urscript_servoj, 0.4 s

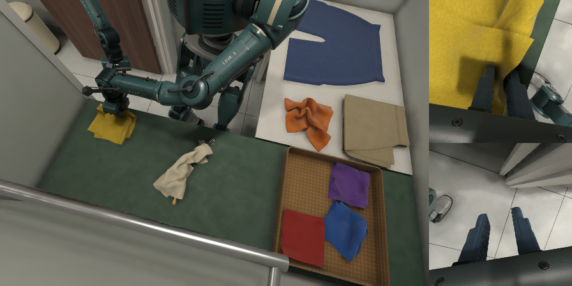R joints 25 86 -89 124 13 -35 34, 239 -354 737, 31 7 -95, 69 -70 17, 29. L joints 61 -20 -95 58 58 -69 10, 388 -220 796, 13 -18 -98, -95 -30 -7, 16. Torso joints 421. Base. Camera 575 290 1530, -33 -13 -93, -48 88 5
servoj([0.4297, 1.5015, -1.5552, 2.1627, 0.2339, -0.6066, 0.5925]) # right
rq_move(189) # right
servoj([1.0686, -0.3435, -1.6573, 1.0114, 1.0180, -1.2013, 0.1726]) # left
rq_move(218) # left
set_torso([0.421])
set_base([0.000, 0.000, 0.0000])

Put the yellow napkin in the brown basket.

servoj([0.4305, 1.5017, -1.5549, 2.1622, 0.2367, -0.6061, 0.5903]) # right
servoj([1.0668, -0.3463, -1.6545, 0.9931, 1.0211, -1.1956, 0.1620]) # left
rq_move(242) # left
set_base([0.000, 0.000, 0.0001])
